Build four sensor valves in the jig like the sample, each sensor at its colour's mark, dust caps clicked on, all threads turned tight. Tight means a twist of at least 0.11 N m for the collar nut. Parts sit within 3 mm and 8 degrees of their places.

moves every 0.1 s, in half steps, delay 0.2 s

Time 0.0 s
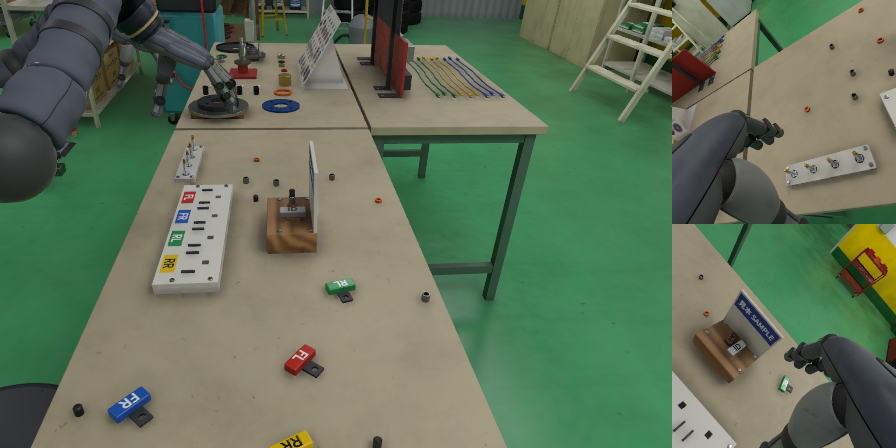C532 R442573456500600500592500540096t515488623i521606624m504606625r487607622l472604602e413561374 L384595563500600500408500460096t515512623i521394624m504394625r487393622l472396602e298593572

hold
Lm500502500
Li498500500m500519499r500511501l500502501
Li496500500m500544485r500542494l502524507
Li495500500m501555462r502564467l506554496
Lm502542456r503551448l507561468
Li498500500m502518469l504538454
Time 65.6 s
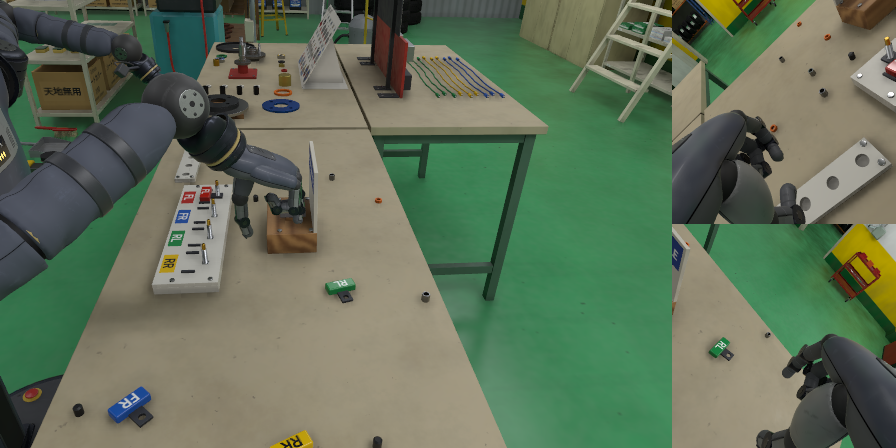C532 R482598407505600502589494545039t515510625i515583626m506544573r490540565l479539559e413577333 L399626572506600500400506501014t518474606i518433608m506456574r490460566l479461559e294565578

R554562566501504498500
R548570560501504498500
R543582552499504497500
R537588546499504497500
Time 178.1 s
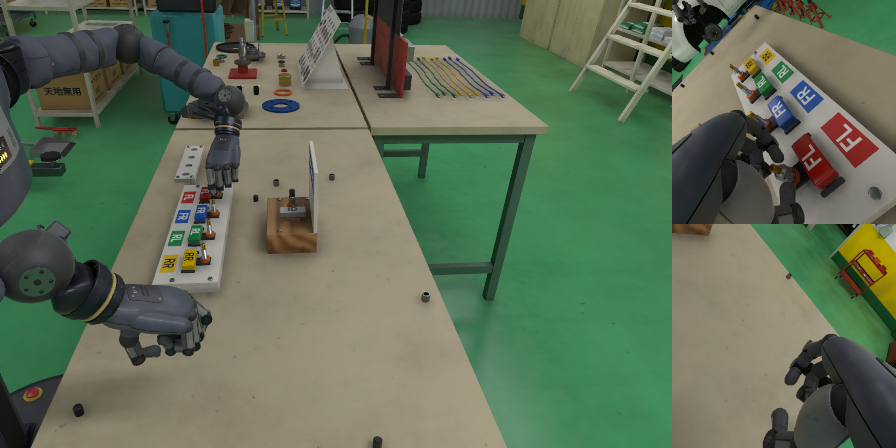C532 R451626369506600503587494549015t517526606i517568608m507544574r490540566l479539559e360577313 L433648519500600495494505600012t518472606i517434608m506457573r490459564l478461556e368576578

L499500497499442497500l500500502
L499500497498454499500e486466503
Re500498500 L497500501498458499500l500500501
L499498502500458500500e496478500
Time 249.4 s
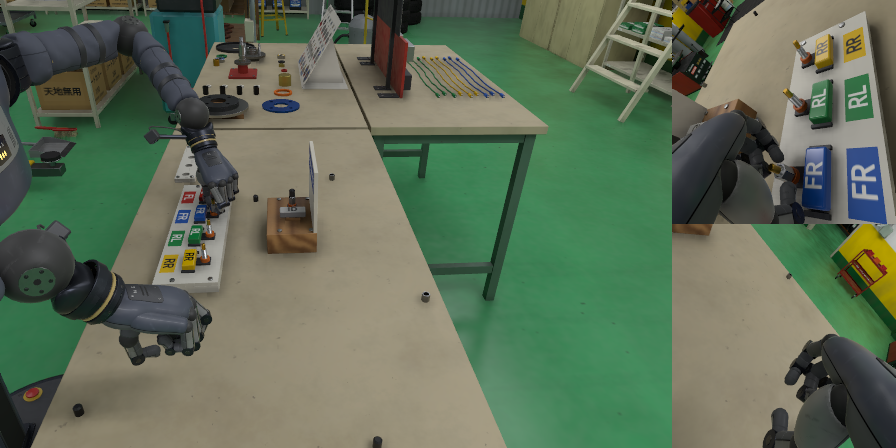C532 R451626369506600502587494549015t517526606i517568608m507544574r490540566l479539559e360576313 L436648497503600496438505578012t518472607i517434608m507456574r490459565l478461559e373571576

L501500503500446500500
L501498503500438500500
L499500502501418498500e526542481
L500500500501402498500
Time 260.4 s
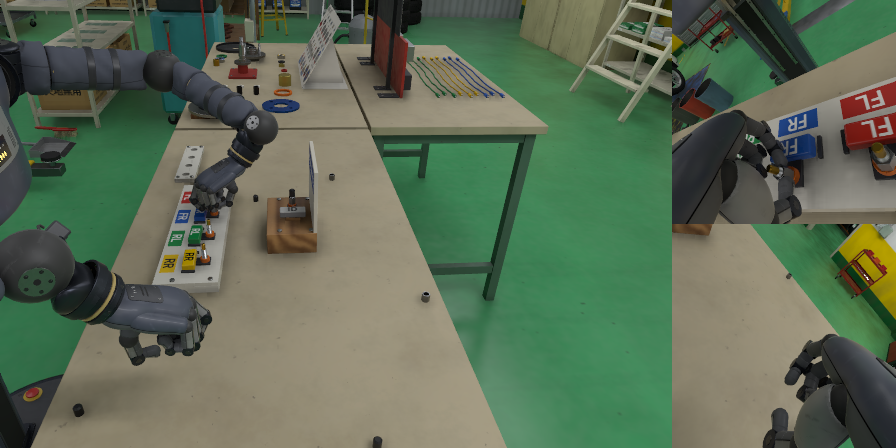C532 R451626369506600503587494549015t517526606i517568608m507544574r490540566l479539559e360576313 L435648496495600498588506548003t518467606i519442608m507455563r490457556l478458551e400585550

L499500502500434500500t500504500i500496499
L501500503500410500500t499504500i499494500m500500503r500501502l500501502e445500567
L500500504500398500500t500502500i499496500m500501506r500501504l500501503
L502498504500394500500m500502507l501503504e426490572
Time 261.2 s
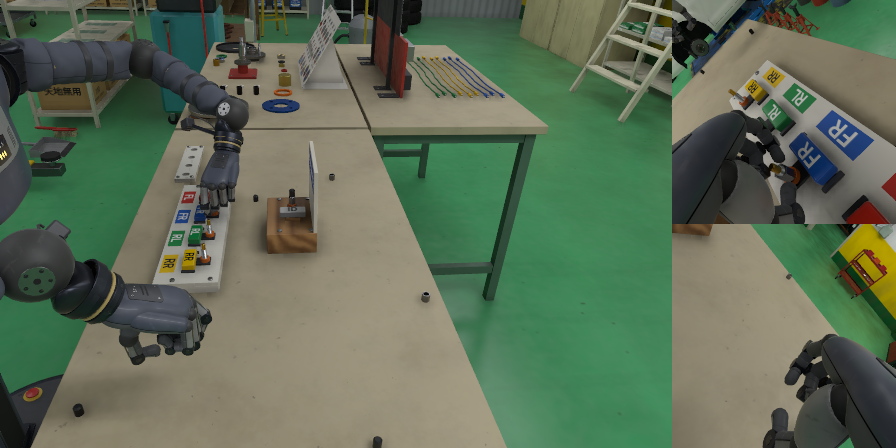C532 R451626369506600503587494549015t517526606i517568608m507544574r490540566l479539559e360576313 L436648497498600495505505600011t518472607i518435608m507458570r490459561l478461555e381583570

L500498500498442499500m500500501r500500502l500500502
L500500500498448499500e489474507
L497500501500448500500e485506509
L497500501500446500500
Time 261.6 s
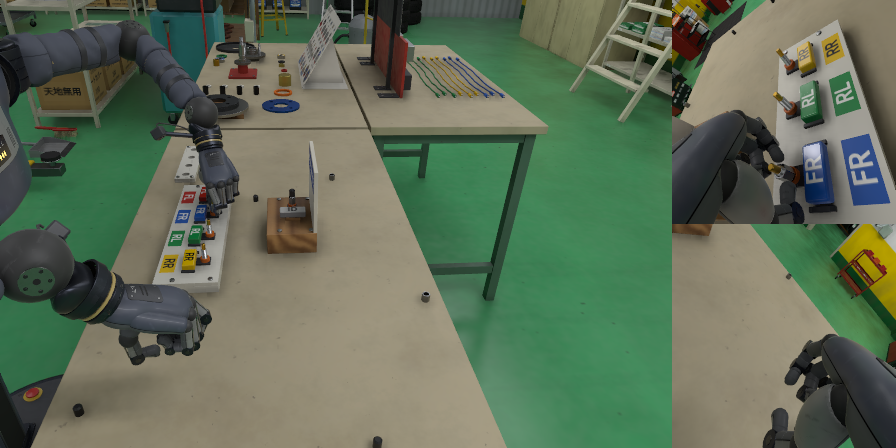C532 R451626369506600503587494549015t517526606i517568608m507544574r490540566l479539559e360576313 L436648497502600496451505587011t518472607i518434608m506457574r490460565l478461558e374573575

L499500502500444500500
L502498501501444498500
L500500500501434498500
L500500500501416498500
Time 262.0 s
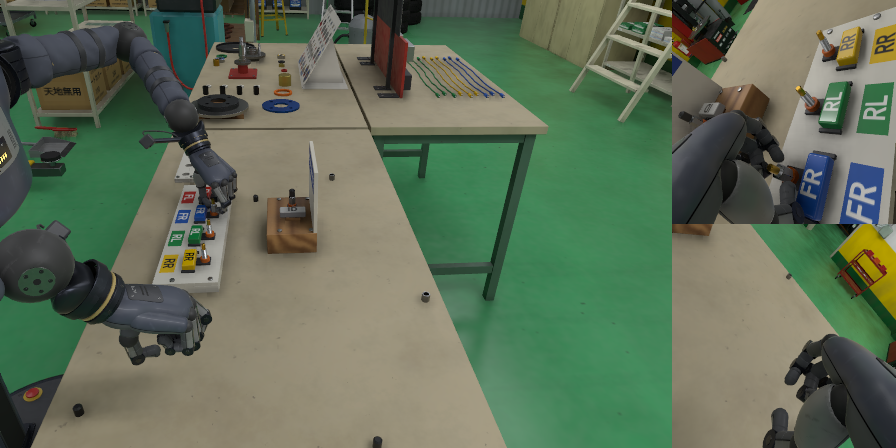C532 R451626369506600502587494549015t517526606i517568608m507544574r490540566l479539559e360577313 L435648497503600497422504562011t518472607i518434608m506457574r490460566l478461559e371576577

L499500502501402498500e548544464
L500500500501396498500
L498500499501400498500e575538435
L498500499502418501500
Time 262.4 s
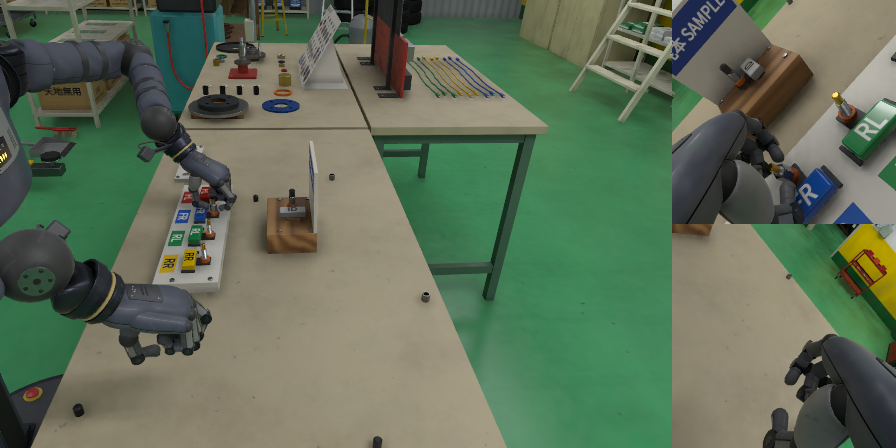C532 R451626369506600502587494549015t517526606i517568608m507544574r490540566l479539559e360577313 L435648498505600500400505508011t518472607i518434608m506457574r490460566l478461559e376585573

L498500499503442502500
L498500499503470502500
L497502501502492501500
hold
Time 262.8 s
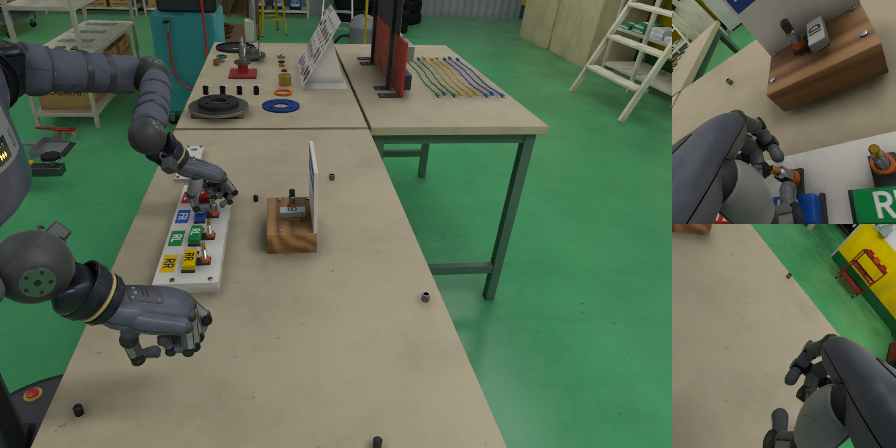C532 R451626369506600503587494549015t517526606i517568608m507544574r490540566l479539559e360576313 L435648498505600502413505451011t518472607i518434608m506457574r490460566l478461559e388592562

hold
Lt500495500i500505500
hold
Li501505500
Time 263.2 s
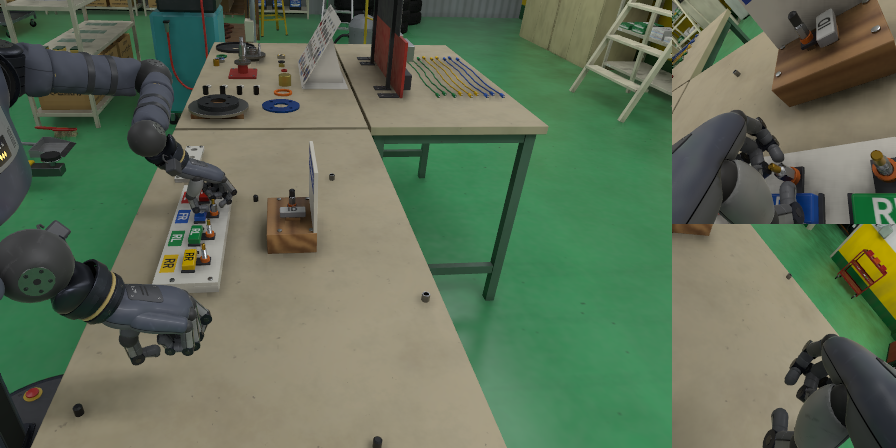C532 R451626369506600502587494549015t517526606i517568608m507544574r490540566l479539559e360576313 L435648498505600503415506448011t518472607i518434608m506457574r490460566l478461559e389593561

L502500501500504500500i501506500
L502500501500524500500
L502500501500550500500t500503499i500501499e465474542
L502500501499578502500t500499498i500503498m500500499
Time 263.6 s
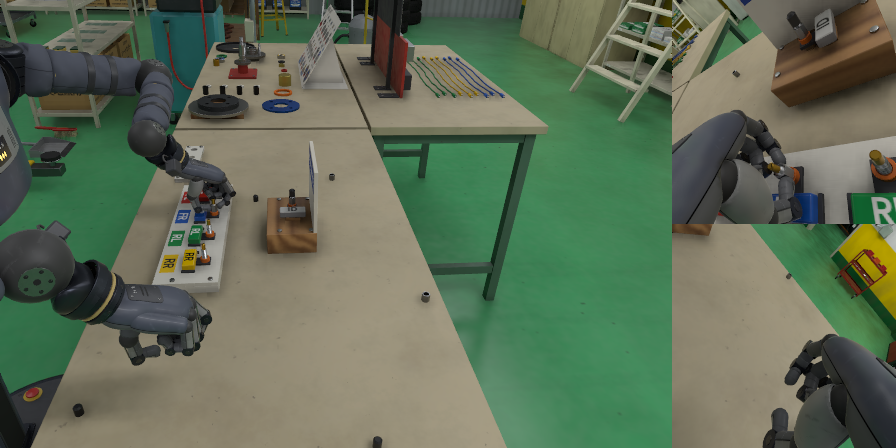C532 R451626369506600503587494549015t517526606i517568608m507544574r490540566l479539559e360576313 L435648498504600503414505449004t518467607i518440608m506457574r490460566l478461559e389593561

L500502500499598502500t500494497i501506496m500500497r500500497l501500497e427460566
L500500500497606501500t500491496i501508496
L500500500497604501500m500500497r500500497e446444542
L502500501498586499500t501490496i502509496m500500497r500500497l501499498e476436520
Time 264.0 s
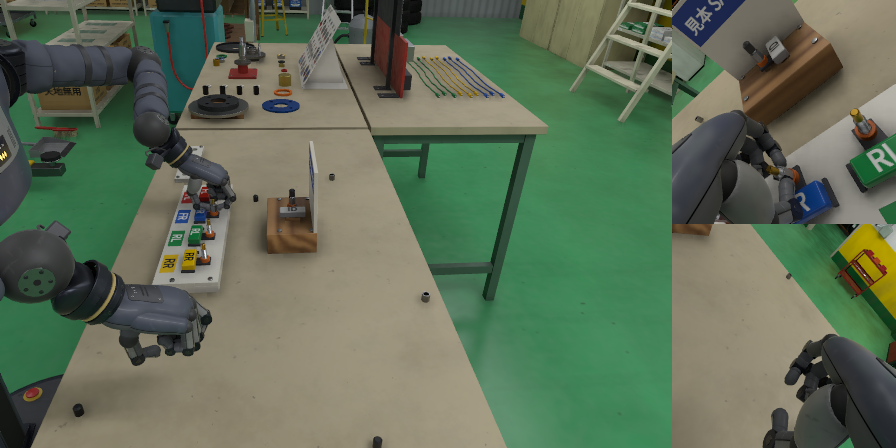C532 R451626369506600503587494549015t517526606i517568608m507544574r490540566l479539559e360576313 L435648498504600501400504498004t518468606i518441608m506457573r490460565l478461559e379586571

L502500501497566498500m500500497l501499498
L501500498497556501500m500500497r500500497l500500498
L501500498497554501500m500500497r500500497l500500498
L503500499498550499500
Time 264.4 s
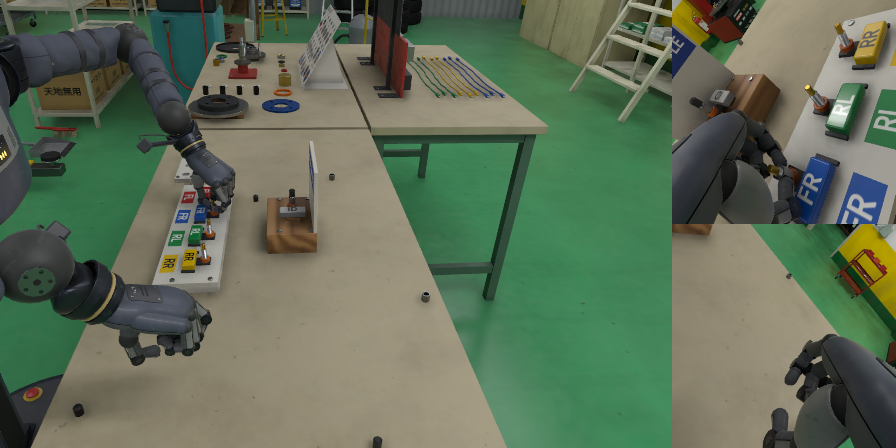C532 R451626369506600503587494549015t517526606i517568608m507544574r490540566l479539559e360576313 L435648497504600498419505558003t517467606i519442608m506457569r490460561l479460555e372575576

L503500499500548500500i501509495m500500497r500499497l500499498e507508497
L503500499500548500500e501544503
L500500500499550502500e500562500
L501500498499560502500t502491495m500499498r499499499l500499499e507574493
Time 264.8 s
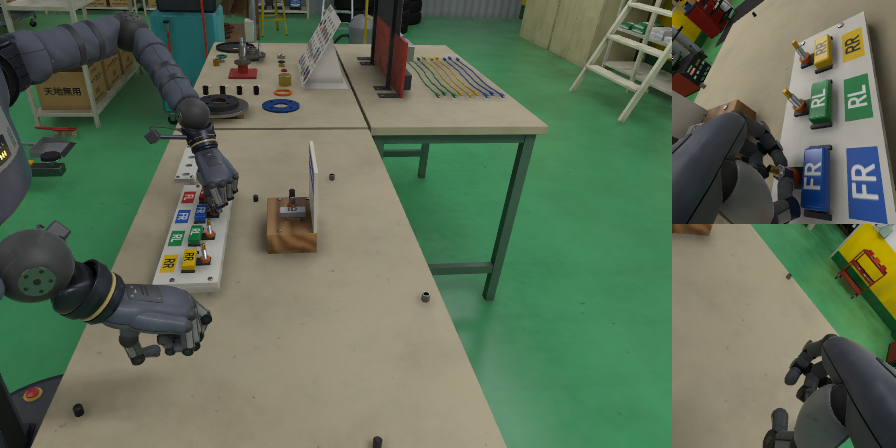C532 R451626369506600503587494549015t517526606i517568608m507544574r490540566l479539559e360576313 L436648497503600496445505584003t517467607i519442608m506457566r490460558l479460553e374570575

L499502497499582502500
L498502496499602502500
L498500496498610499500r500498499l500500499
L498500496497604501500
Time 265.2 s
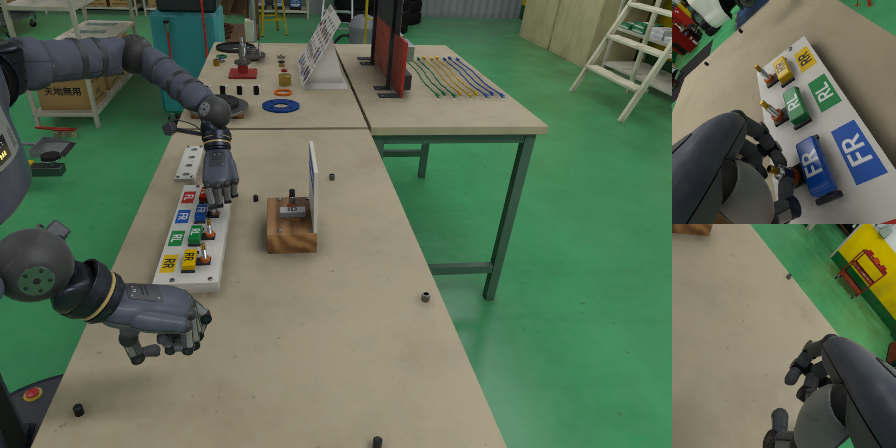C532 R450626369506600502587494549015t517526606i517568608m507544574r490540566l479539559e360576313 L436648497500600495488505599003t518467607i519442608m506456563r490459557l478458552e377583573

L499500497499584502500
L498500499502560501500e545496453
L498500499502530501500
L497500501502510501500
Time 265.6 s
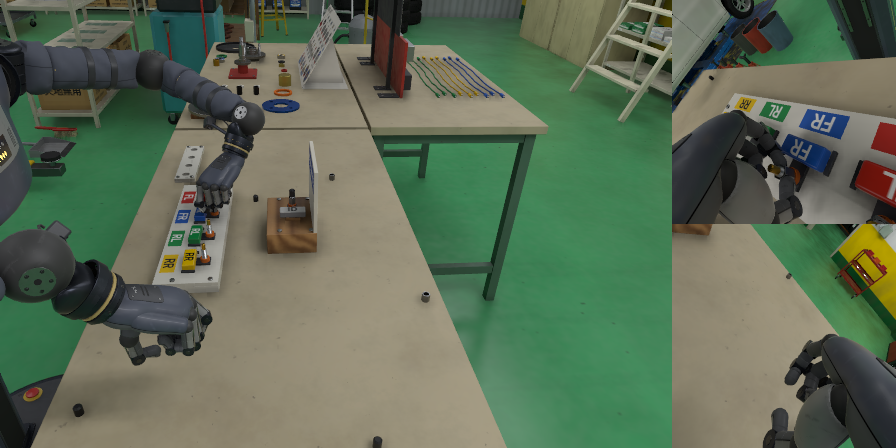C532 R451626369506600502587494549015t517526606i517568608m507544574r490540566l479539559e360576313 L435648497497600494557507582003t519467607i518442608m506456563r490457556l478458551e391588560

hold
hold
hold
Lt500495498i501505498
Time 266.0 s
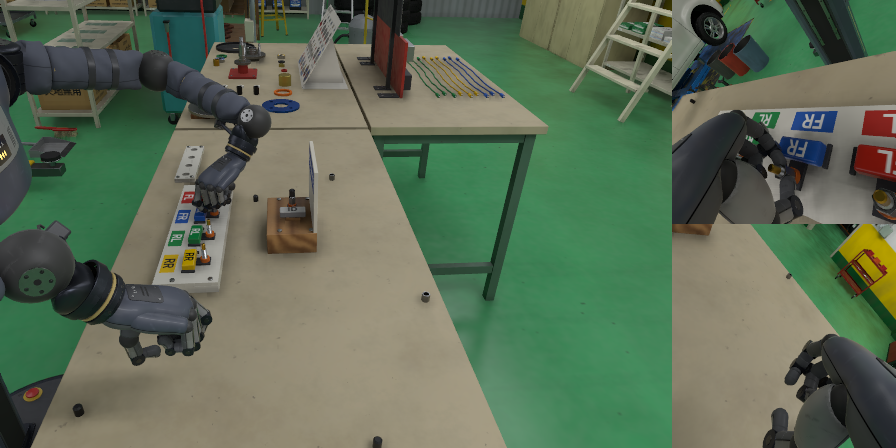C532 R451626369506600502587494549015t517526606i517568608m507544574r490540566l479539559e360576313 L435648497496600495567506574004t519467607i518442608m506456563r490457556l478458551e394587557

L498500499500492500500t501500500i500501500
L500500500500456500500t500502500i500499500
L501500503502418501500t500503501i500497500
L500500504500400500500t499504500i499496500e427488570
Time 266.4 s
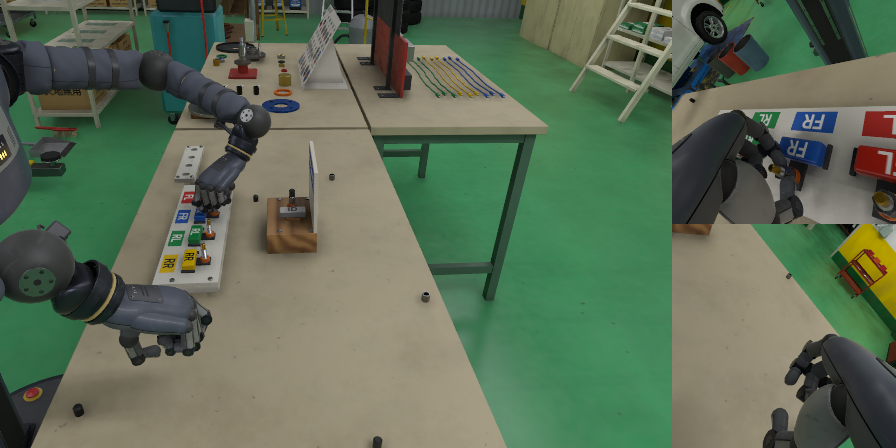C532 R451626369506600503587494549015t517526606i517568608m507544574r490540566l479539559e360576313 L435648496496600496565506575004t519468607i518442608m506456563r490457556l478458551e393587558

L501498503501396498500t499505500i499494499m500501503r500501502l500501501
L501498503501402498500t499502499m500500506r500504504l501502505
L502498501499410497500t499500499m500500506r500501505l500501504e455454536
L502498501499424497500i500499500m500500506r500501503l501502504e478424521
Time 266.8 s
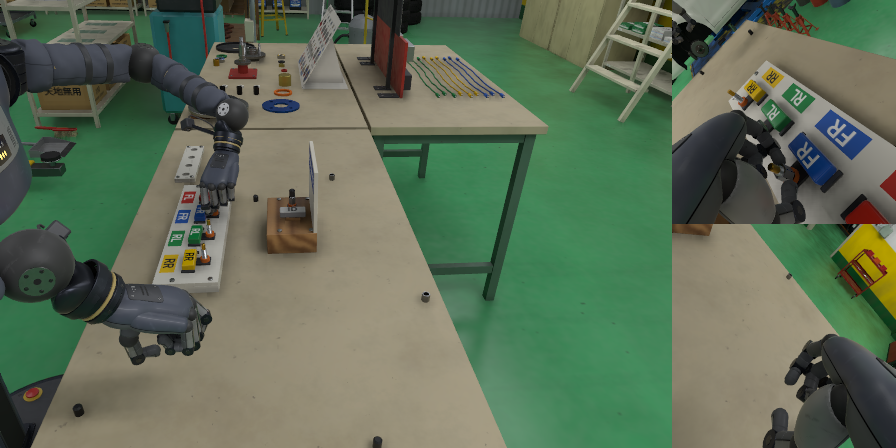C532 R451626369506600502587494549015t517526606i517568608m507544574r490540566l479539559e360576313 L435648497499600496505504600010t519472607i518437608m506456563r490457556l478459551e380585570

L499498502498438499500t499499500m500500505r500499504l501501504
L499500502498448499500m500500504l501501504e497450501
L497500501500450500500m500500503r500499503
L497498501500450500500r500500502
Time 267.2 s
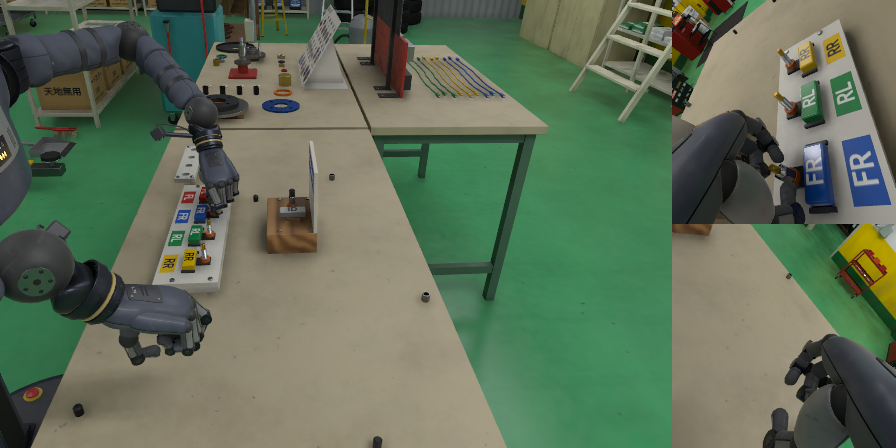C532 R451626369506600503587494549015t517526606i517568608m507544574r490540566l479539559e360576313 L436648497502600496450505587012t518472606i518434608m506456571r490459561l479461556e374573575

L497500501500444500500l500500501
L501500503500436500500r500501501
L502500501501430498500r500501501
L502500501501416498500
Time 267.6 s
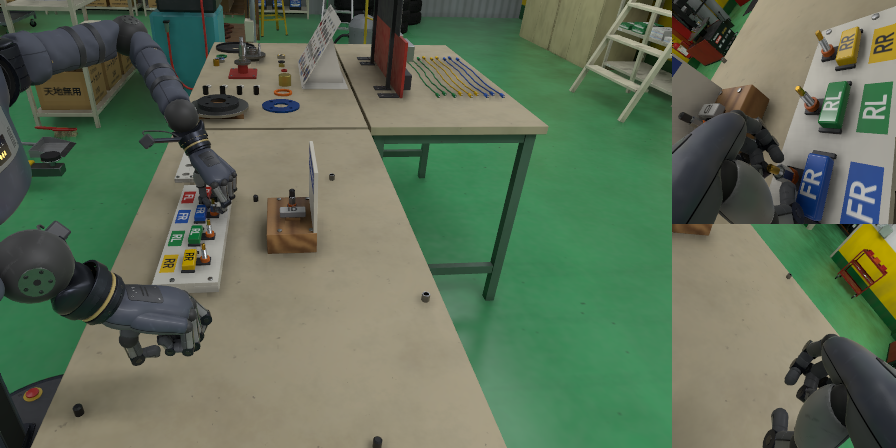C532 R451626369506600503587494549015t517526606i517568608m507544574r490540566l479539559e360576313 L435648497503600497422504562011t518472607i518434608m506456574r490459565l479461559e372572576

L500500500501402498500e550544465
L500498500501396498500
L500498500503394499500
L498502499502394501500e581542418
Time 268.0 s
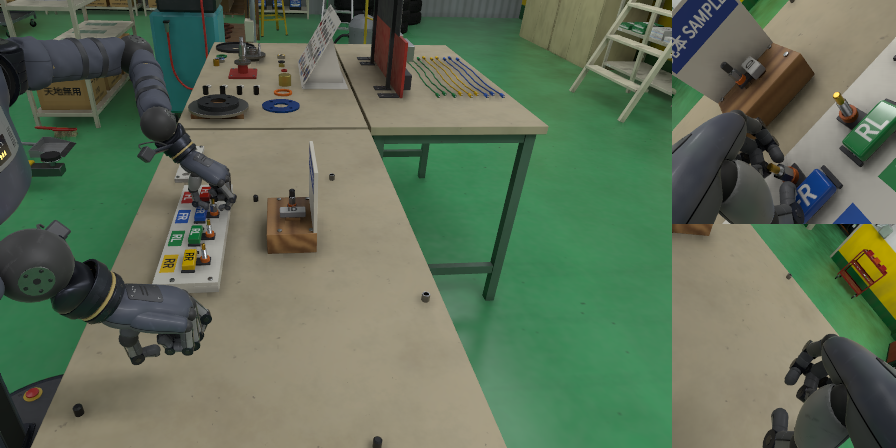C532 R451626369506600502587494549015t517526606i517568608m507544574r490540566l479539559e360576313 L435648498505600499400505507011t518472607i518434608m506456574r490460566l479461560e377583573

L497502498502394501500e578524414
L497500498503394502500e578492412
L497500498503402502500e568466420
L498498499503436502500
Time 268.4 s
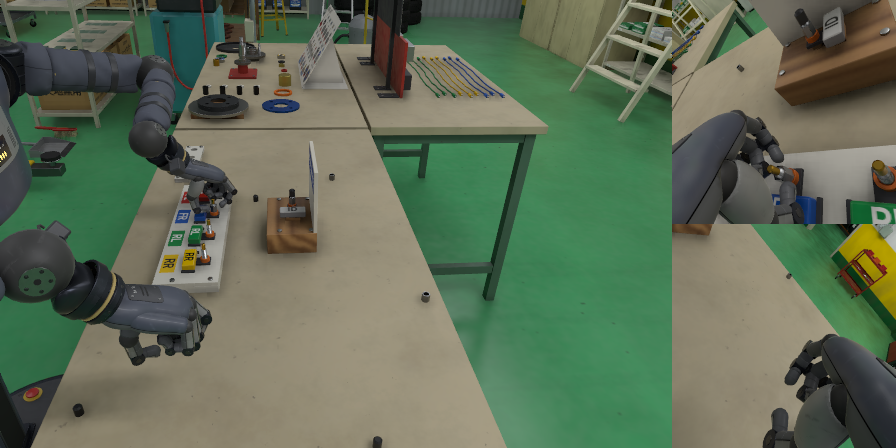C532 R451626369506600502587494549015t517526606i517568608m507544574r490540566l479539559e360576313 L435648498505600502424505435011t518472607i518434608m506456574r490460566l479461560e392591558

Le516486477
hold
hold
Lt500496500i500504500
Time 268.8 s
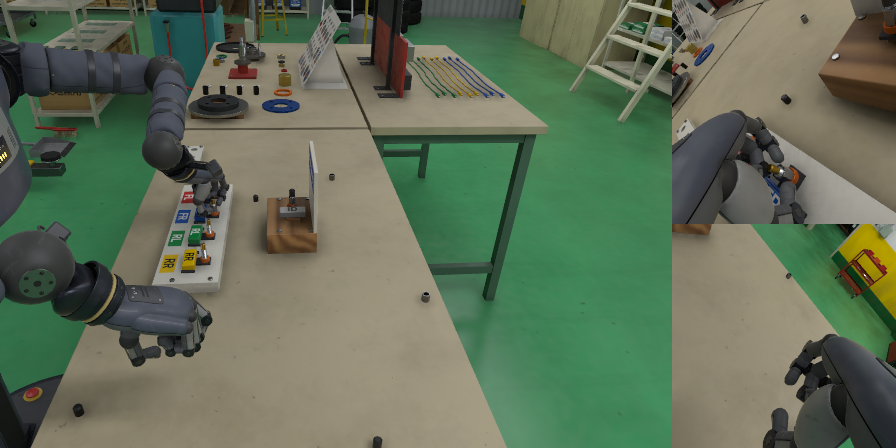C532 R451626369506600503587494549015t517526606i517568608m507544574r490540566l479539559e360576313 L435648498502600505462506408011t518472607i518434608m506456574r490460566l479461560e401586547

Lt500495500i500505500
hold
Li501505500
Li501505500
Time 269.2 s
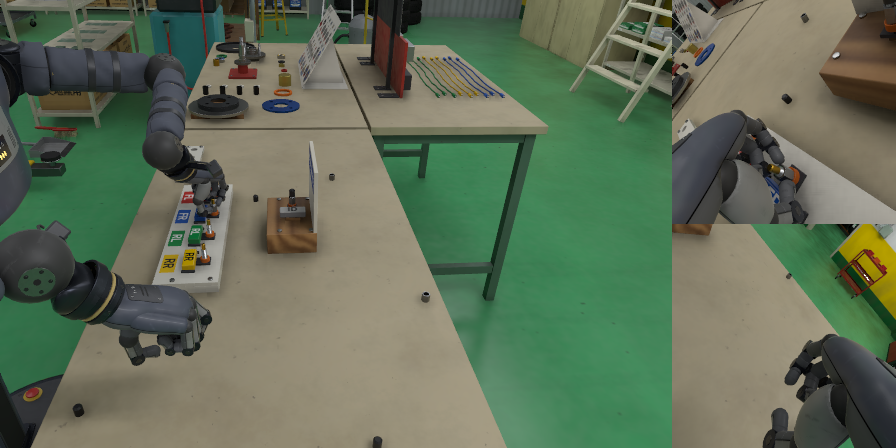C532 R451626369506600503587494549015t517526606i517568608m507544574r490540566l479539559e360576313 L435648498502600506462506408006t518468607i518438608m506456574r490460566l479461560e401586546

Lt500503500i501505500
Lt500498498i500504498
Lt501487493i502512492m500500497r500500498l500499498
Lt502478487i504518486r500500497l501500497
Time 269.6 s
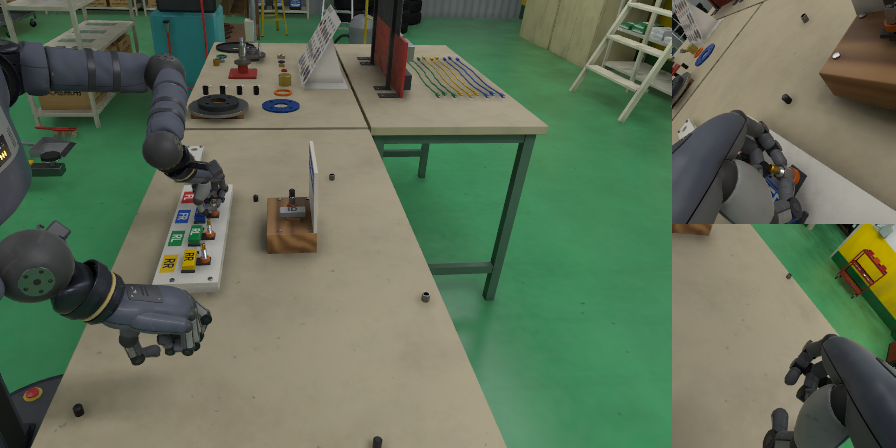C532 R451626369506600502587494549015t517526606i517568608m507544574r490540566l479539559e360576313 L435648498502600506462506408004t518468607i519441608m506456574r490460566l479461560e401586546

Lt503477486i505520485m500500497l501499497
Lt503476485i505523484m500500497r500500497l501499497
L500502500500508500500m500500497r500500497
L500502500500516500500i505523483m500500497l500500498e499484506
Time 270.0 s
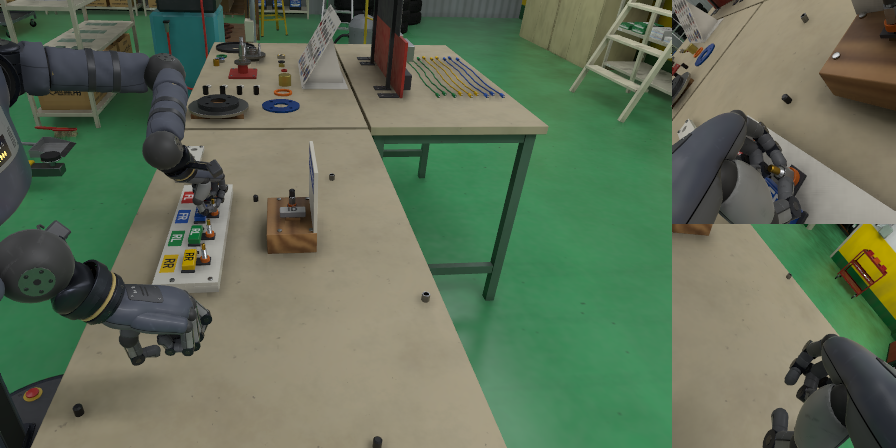C532 R451626369506600503587494549015t517526606i517568608m507544574r490540566l479539559e360576313 L435648498502600506461506408003t518467606i518442608m506456571r490460563l479461557e401586546

L499504502500530500500m500500497r500500497l500500498
L499506502500542500500
L499506502500546500500i505523482m500500497r500499497l500499498e483478527
L501506503499548502500
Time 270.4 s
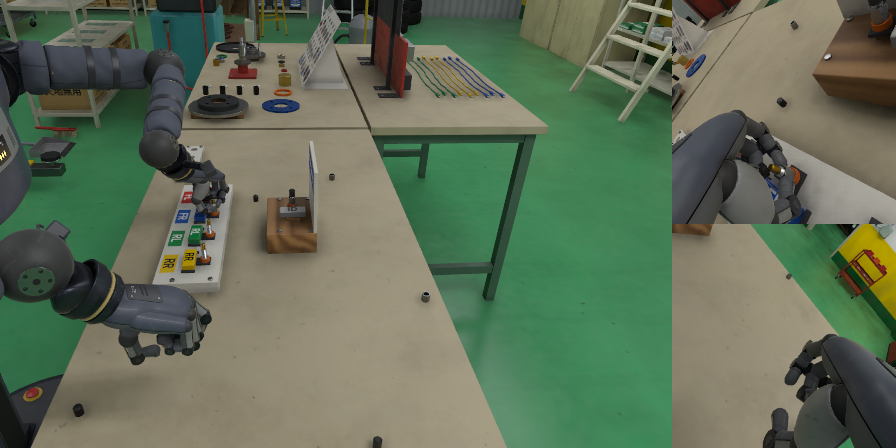C532 R450626369506600503587494549015t517526606i517568608m507544574r490540566l479539559e360576313 L434648498503600505451506413002t519466606i519442608m506456567r490460560l479460554e401583548

L501506503499548502500m500500497l500499498
L501504503500548500500m500499498r499499499
L502504501500548500500e474482531
L502506501500548500500
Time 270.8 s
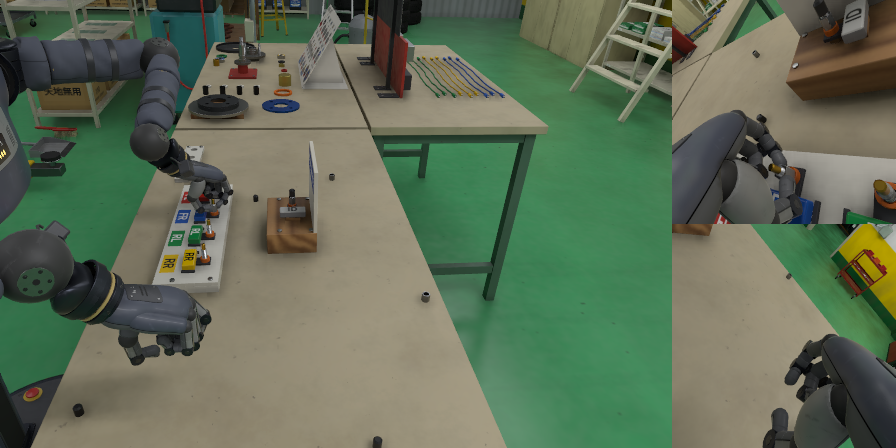C532 R450626369506600503587494549015t517526606i517568608m507544574r490540566l479539559e360576313 L435648498504600504425505435002t519466606i518442608m506456564r490459557l478459552e396578555

L502504501500548500500r500498499
L502504501500548500500
L502504501500548500500e465480535
L502504501500548500500
